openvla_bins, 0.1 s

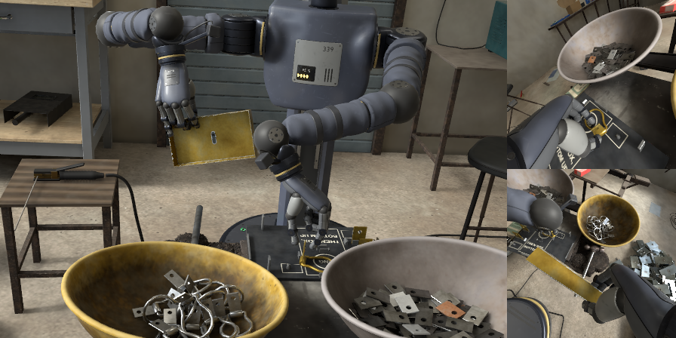R -135 -105 1307, 23 70 68, -7 70 -71, 3, tips 16 34 124, 23 52 125, 4 51 123, -13 48 120, -28 88 110. L 105 147 1188, -13 96 24, -94 -19 27, 11, tips 15 -28 124, 15 -65 126, 6 -44 74, -10 -40 66, -22 -39 60. Base. Camera 1296, 6 -91 -42

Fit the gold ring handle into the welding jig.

128 128 128 128 128 128 0 128 128 128 128 128 128 128 128 128 128 128 128 128 128 128 127 131 129 127 128 128 32 128 128 128 128 128 128 128 128 128 128 128 128 128 128 128 128 128 128
